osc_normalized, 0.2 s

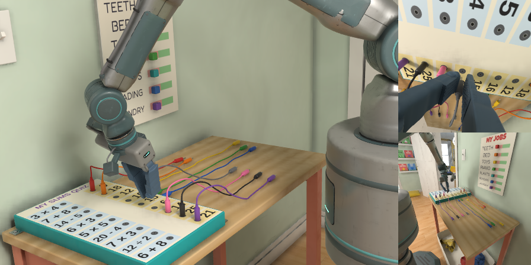R 564 33 80, -16 -35 -92, 87 -48 4, 10. Base. Camera 187 1064 535, 23 -93 -29, -97 -22 -5

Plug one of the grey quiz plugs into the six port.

[0.003, 0.002, 0.001, 0.000, 0.000, 0.000, 1.00, 0.000, 0.000, 0.000]
